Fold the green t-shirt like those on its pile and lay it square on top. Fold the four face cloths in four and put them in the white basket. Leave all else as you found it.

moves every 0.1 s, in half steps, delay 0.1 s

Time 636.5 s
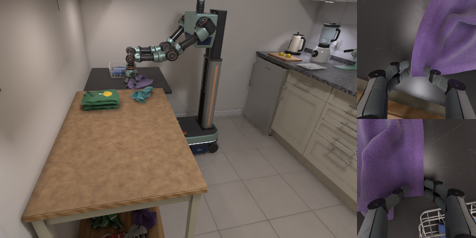C530 R401662710499600495400499495030t500476646i512523647m488523647e475597745 L411661657496600504584501554030t500524646i512477647m488477647e492591662

hold
R503500500 L504500501
R503502500 L504502501
R503502500 L502504501
R502504501t500500499 L502504501
R502504501 L502504501
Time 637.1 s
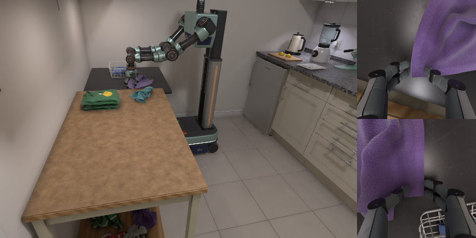C530 R401662710499600495400499495029t500476646i512523647m488523647e475597745 L411662657496600504584502554030t500524645i512477647m488477647e492591662

Lt500501500
R502504501t500499500 L503504500
hold
R502504501
Rt500499501 Lt500501501
L503504500
hold
Rt500499501
R502504501500502503500t500503501i500494500m500495500 Lt500496501i500505500m500505500
R502506501t500504501 L503504500499500502500t500496500
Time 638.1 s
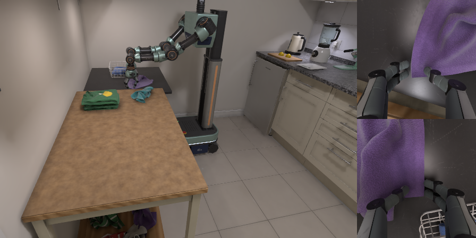C530 R401662710499600495400499495030t500476645i512523647m488523647e474597745 L411662657496600504584501554030t500524645i512477647m488477647e491590661

R503506500500500503500m500495500 L503506500498500503500t500495500i500505500m500505500
R502506501499500504500t500505500i500494500m500495500 L502506501498500503500t500495500i500505500m500505500
R500506500499500504500t500505500i500494500m500495500 L502504501498500503500t500495500i500505500m500505500
Rt500505500i500494500m500495500 L503506500498500503500t500496500i500505500m500505500
R502506501499500504500t500505500i500494500m500494500 L503506500498500503500t500496500i500506500m500505500
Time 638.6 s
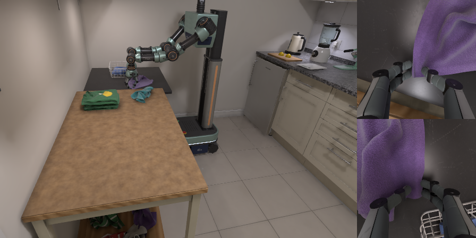C530 R401662710497600494400496495017t500481645i512515647m488517647e476598745 L411662657494600503584503554017t500518645i512484647m488483647e493592662

Rt500504501i500494500m500494500 L503506500498500503500t500496501i500506500m500505500
R502504501500500503500t500504501i500494500m500494500 Li500506500m500505500
Rt500499500i500494499m500494499 Lt500496501i500506500m500505500
Ri500494499m500493499 L501506498t500495500i500506500m500506500
Ri500494499m500493499 Lt500499500i500507500m500506500
